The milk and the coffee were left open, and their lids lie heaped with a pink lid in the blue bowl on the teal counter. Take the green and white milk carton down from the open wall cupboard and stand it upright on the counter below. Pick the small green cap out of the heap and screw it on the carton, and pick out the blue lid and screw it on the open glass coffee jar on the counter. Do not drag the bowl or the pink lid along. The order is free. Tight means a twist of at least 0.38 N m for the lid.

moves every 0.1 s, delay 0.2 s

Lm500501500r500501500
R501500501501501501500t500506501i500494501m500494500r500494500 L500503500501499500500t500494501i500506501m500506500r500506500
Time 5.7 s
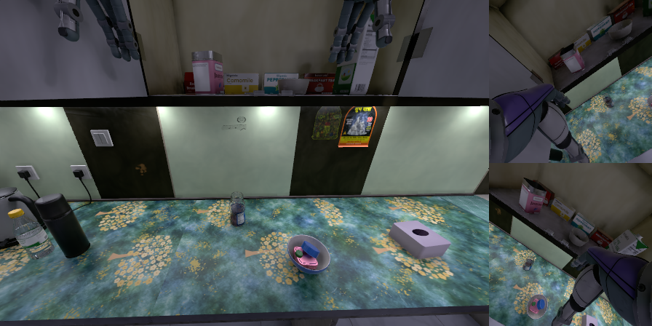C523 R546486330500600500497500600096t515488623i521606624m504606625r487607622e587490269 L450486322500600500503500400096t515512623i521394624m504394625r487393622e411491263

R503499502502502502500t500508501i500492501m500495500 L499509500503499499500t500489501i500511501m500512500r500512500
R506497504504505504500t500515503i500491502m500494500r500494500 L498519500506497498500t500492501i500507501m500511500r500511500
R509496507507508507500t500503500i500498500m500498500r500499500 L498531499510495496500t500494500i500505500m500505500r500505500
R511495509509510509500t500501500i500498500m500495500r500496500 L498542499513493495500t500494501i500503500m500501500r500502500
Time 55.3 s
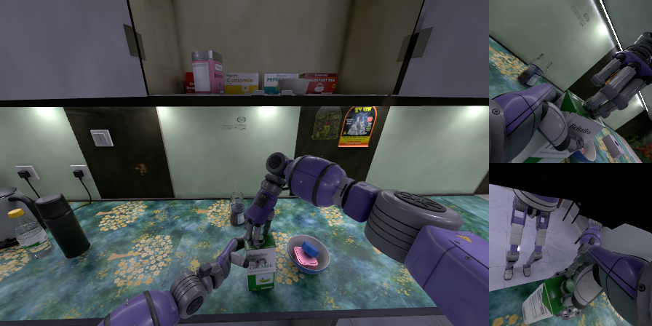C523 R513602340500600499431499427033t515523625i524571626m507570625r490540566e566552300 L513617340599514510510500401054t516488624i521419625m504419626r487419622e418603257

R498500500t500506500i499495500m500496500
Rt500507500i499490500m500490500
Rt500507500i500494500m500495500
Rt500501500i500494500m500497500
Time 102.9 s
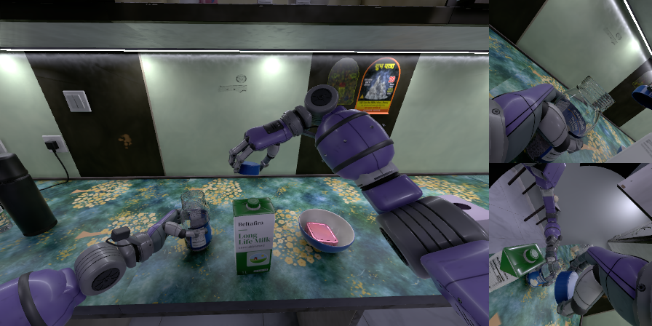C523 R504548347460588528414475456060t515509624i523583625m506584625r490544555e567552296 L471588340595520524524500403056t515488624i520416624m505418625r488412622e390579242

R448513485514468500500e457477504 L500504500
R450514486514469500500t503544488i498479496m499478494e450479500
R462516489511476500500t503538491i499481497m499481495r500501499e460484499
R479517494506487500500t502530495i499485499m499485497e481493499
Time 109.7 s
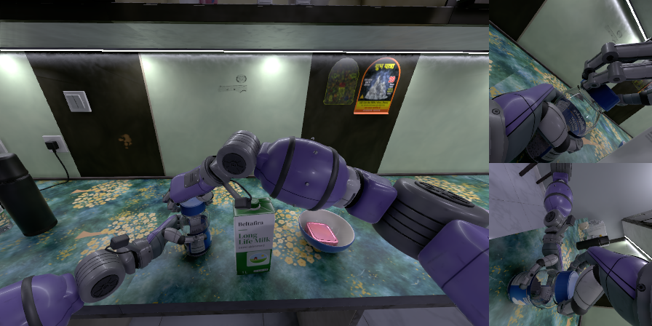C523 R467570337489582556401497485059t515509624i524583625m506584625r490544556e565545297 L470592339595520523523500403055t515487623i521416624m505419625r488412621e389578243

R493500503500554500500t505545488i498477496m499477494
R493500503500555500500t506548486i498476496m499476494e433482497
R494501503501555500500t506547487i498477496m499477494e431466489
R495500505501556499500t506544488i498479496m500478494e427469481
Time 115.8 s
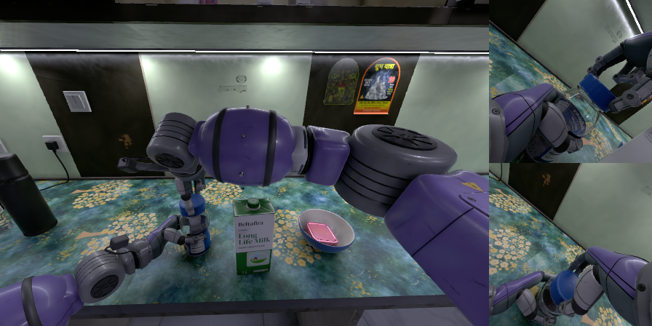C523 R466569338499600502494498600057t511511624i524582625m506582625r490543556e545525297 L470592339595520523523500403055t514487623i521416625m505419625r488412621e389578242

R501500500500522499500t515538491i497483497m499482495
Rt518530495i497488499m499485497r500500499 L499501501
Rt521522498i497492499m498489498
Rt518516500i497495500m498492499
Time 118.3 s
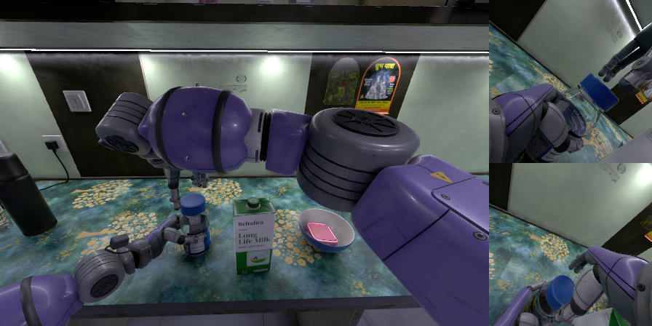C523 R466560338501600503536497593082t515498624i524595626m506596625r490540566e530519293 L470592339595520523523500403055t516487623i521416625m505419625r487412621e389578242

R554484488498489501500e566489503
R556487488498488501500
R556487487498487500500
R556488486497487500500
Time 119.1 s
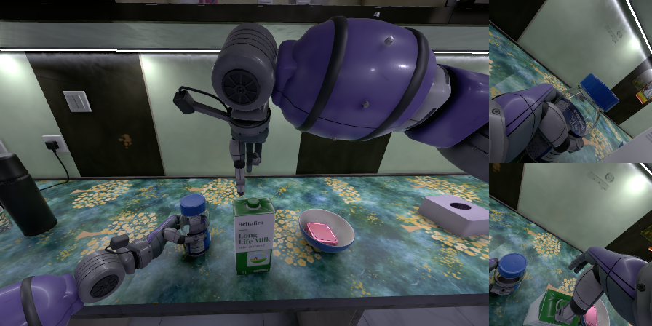C523 R503545329500600499508501600082t515498624i524595626m506596625r490540566e574512289 L470592339595520523523500403055t516487623i521416625m505419625r487412621e389578242

R557492483501484500500 L500495501
R555493483502485500500 L501491500
R548494485502487500500 L500488500t503455487r501508500e499498500
R541495487501488500500 L500488500e499497500
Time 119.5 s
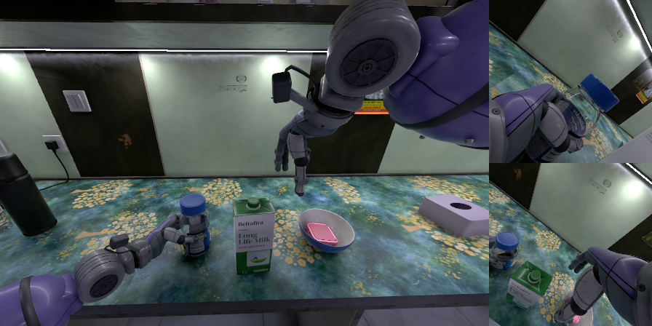C523 R527541322499600500486500599082t515498624i524595626m506596625r490540566e599517276 L470591338595520523523500403055t515487623i521416625m505419625r487412621e389578242

R529497491501491500500 L500490500e499497501
R518498495500495500500 L500494500e499498500
R509499497500498500500 L499497500e499499500
R503499499500499500500 Le500499500
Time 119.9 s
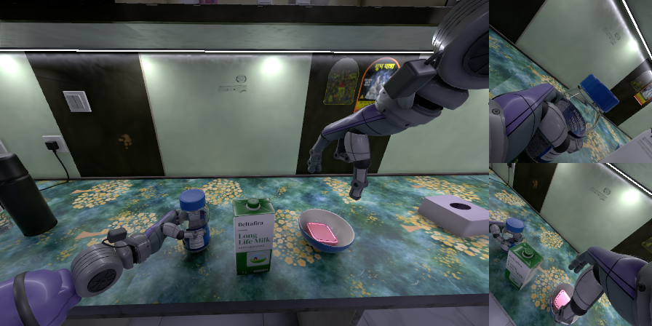C523 R543539317499600503470497595082t515498624i524595626m506596625r490540566e613524262 L470587339595520523523500403055t514487623i521416625m505419625r488412621e388577242

L500499500
hold
hold
L501500503500499500500
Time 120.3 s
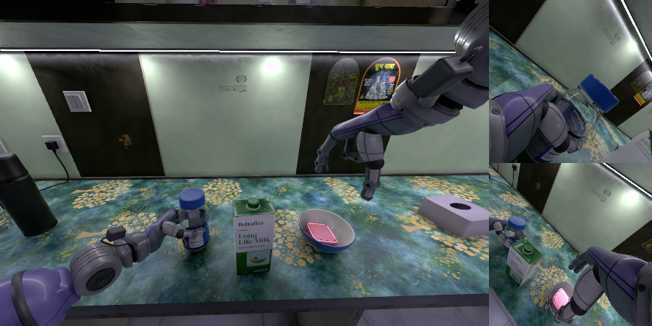C523 R546539316499600503468497595082t515498624i524595626m506596625r490540566e615525260 L470587339595520523523500403055t514487623i521416625m505419625r488412621e388577242

R500500500 L504499508
L508499518500498500500e512511514
L512499528500496501500t505455487m499517495e520516521
L517500538500495501500
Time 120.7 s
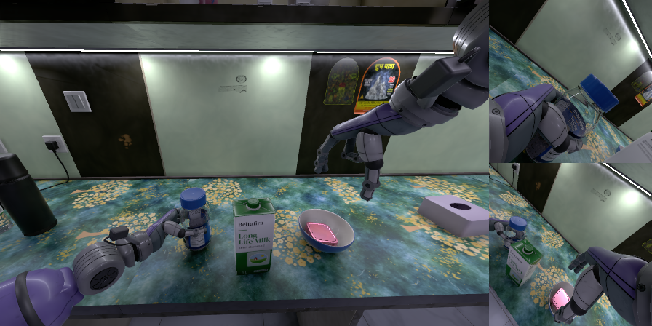C523 R546539316499600503468497595082t515498624i524595626m506596625r490540566e615525260 L471587340595520524524500403055t514487623i521416625m505419625r488412621e390579243

L520499547500494500500
L522499551500493500500
L523499552500492501500
L523499554500492501500
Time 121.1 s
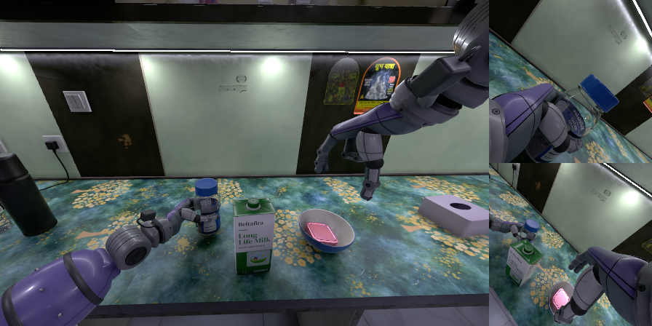C523 R546539316499600503468497595082t515498624i524595626m506596625r490540566e615525260 L476587352594520528529500404055t514487623i521416625m504419625r488412621e401585255

L523499554500492501500
L523499554500492500500
L524499554500492500500
L520503544500494501500
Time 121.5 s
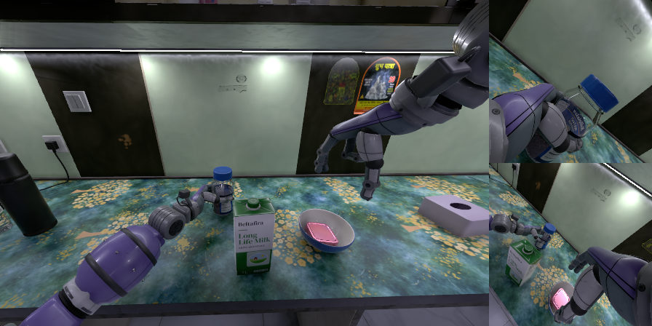C523 R546539316499600503468497595082t515498624i524595626m506596625r490540566e615525260 L486587377590520538539500408055t514487623i521416625m504419625r488412621e420588270

L515506533500495501500
L507509519
L502510508
L499509502
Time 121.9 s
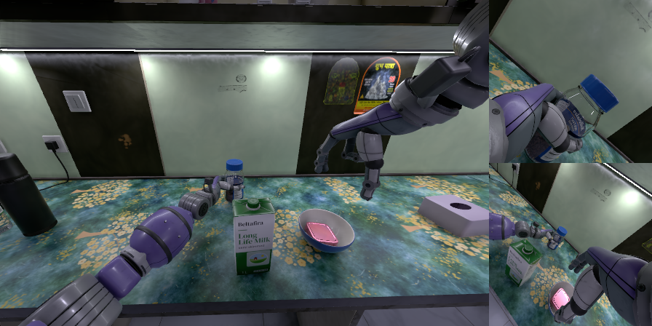C523 R546539316499600503468497595082t515498624i524595626m506596625r490540566e615525260 L495588396587521546547500411055t514487623i521416625m504419625r488412621e438581283

L500505500
L500502500
hold
hold
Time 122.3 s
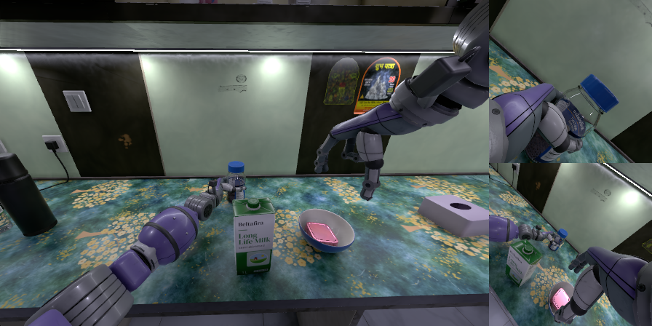C523 R546539316499600503468497595082t515498624i524595626m506596625r490540566e615525260 L495591398586520547548500412055t514487623i521416625m504419625r488412621e441580284

L500501500t505461490i500521498m500514496r500507500
Lt502483498i500509500m500506499r500503500
Lt499500500i500499500m500499500r500499500
Lt499501500
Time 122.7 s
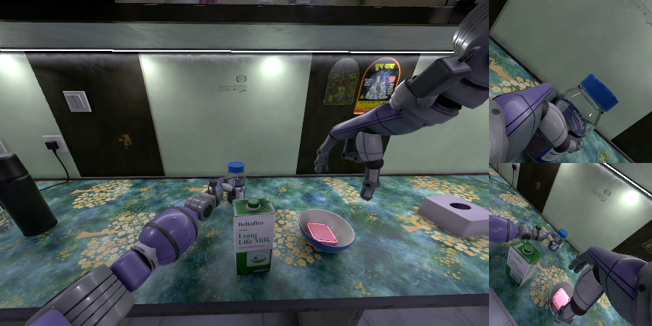C523 R546539316499600503468497595082t515498624i524595626m506596625r490540566e615525260 L495592398586520547548500412055t516488623i521416625m504419625r488413621e441580284

L500501500t499501500i500498500m500498500r500498500
Li500498500m500498500r500497500
Lt500503500i500496500m500496500r500495500
Lt500510500i500491500m500491500r500491500
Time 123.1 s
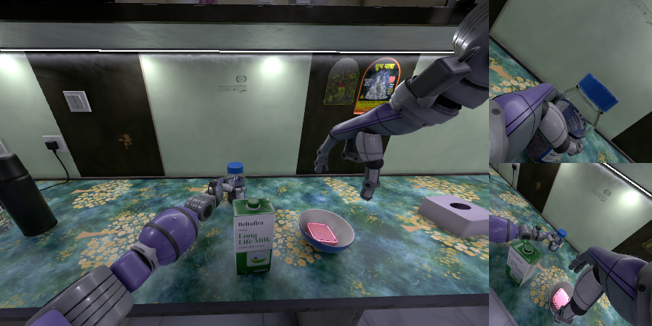C523 R546539316499600503468497595082t515498624i524595626m506596625r490540566e615525260 L495592398586521547548500412061t515491623i521413625m504417625r488411621e441580284

Lt500515500i500487500m500486500r500487500
Lt501515500i500485499m500483500r500491500
Lt501512499m500486500r500493500
Lr500496500
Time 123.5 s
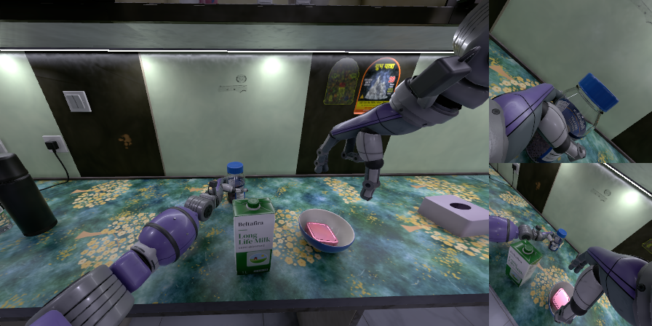C523 R546539316499600503468497595082t515498624i524595626m506596625r490540566e615525260 L495592398586521547548500412085t515503624i521401625m504405625r488399622e441580284

hold
hold
Lm500499500
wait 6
L497500498
L493499496
L484498492
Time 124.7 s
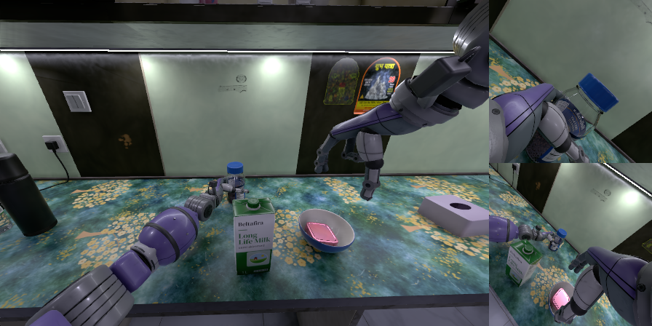C523 R546539316499600503468497595082t515498624i524595626m506596625r490540566e615525260 L495592398586521547548500412096t515512623i521394624m504394625r487393621e441580284

L478497488
L470496484
L466493481
L461485479
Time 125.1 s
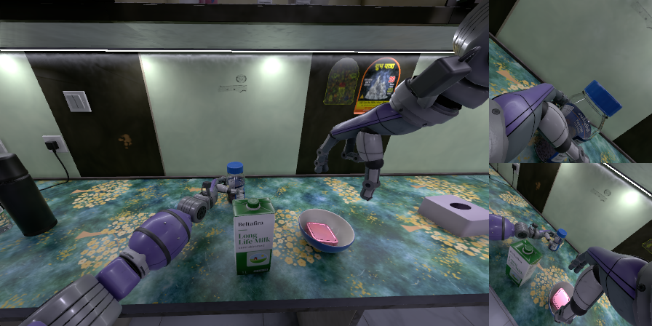C523 R546539316499600503468497595082t515498624i524595626m506596625r490540566e615525260 L490591395586521547548500412096t515512623i521394624m504394625r487393621e435583281

L460476477
L462471479
L466472481
L474479486
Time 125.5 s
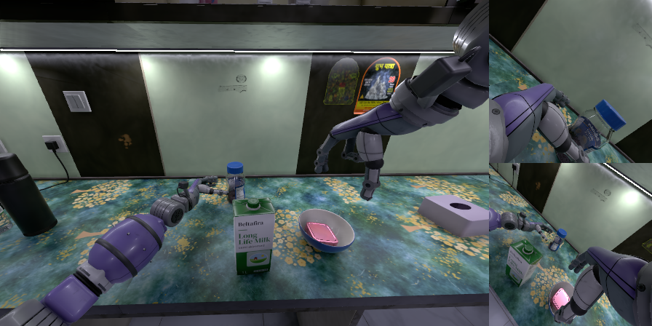C523 R546539316499600503468497595082t515498624i524595626m506596625r490540566e615525260 L474585387586521547548500412096t515512623i521394624m504394625r487393621e419584273

L484486491
L492492495
hold
hold
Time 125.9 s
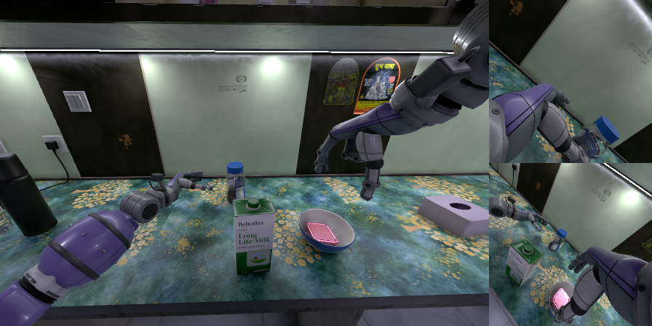C523 R546539316499600503468497595082t515498624i524595626m506596625r490540566e615525260 L463576381586521547548500412096t515512623i521394624m504394625r487393621e408580268

hold
hold
hold
hold
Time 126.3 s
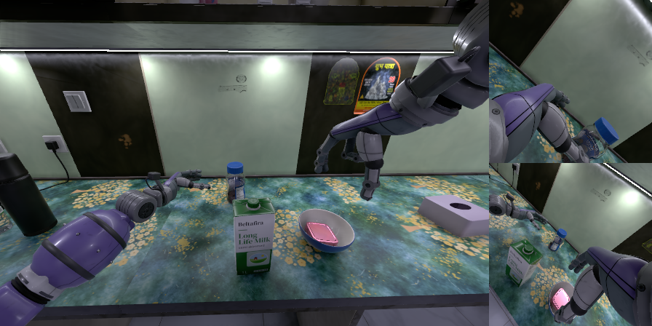C523 R546539316499600503468497595082t515498624i524595626m506596625r490540566e615525260 L462576380586521547548500412096t515512623i521394624m504394625r487393621e407580267

hold
hold
hold
hold
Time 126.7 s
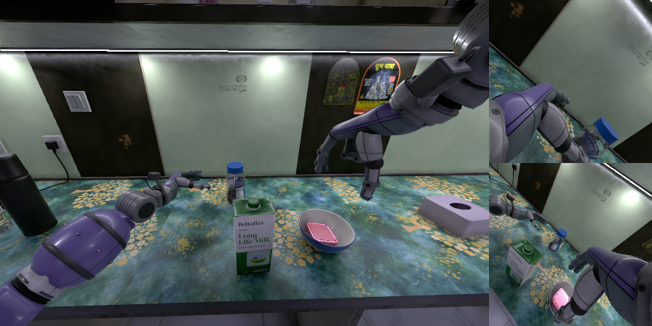C523 R546539316499600503468497595082t515498624i524595626m506596625r490540566e615525260 L462576380586521547548500412096t515512623i521394624m504394625r487393621e407580267

hold
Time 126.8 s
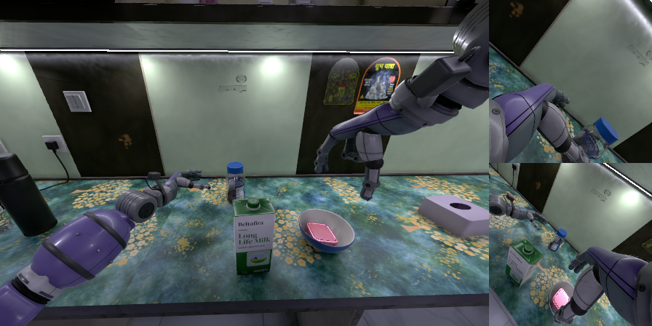C523 R546539316499600503468497595082t515498624i524595626m506596625r490540566e615525260 L462576380586521547548500412096t515512623i521394624m504394625r487393621e407580267

hold
hold
hold
hold
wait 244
done
